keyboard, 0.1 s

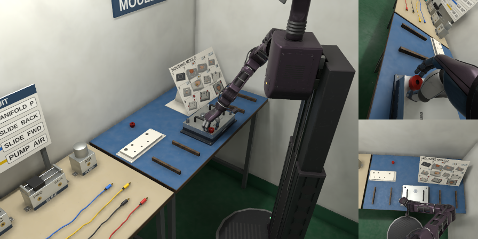R 164 995 1348, 0 100 1, -92 0 -40, 40, tips 13 13 104, 20 66 105, 5 65 105, -8 34 55, -18 33 50. Base. Camera 1070, 0 57 82, 100 0 0

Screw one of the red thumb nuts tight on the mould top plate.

> q4 x1
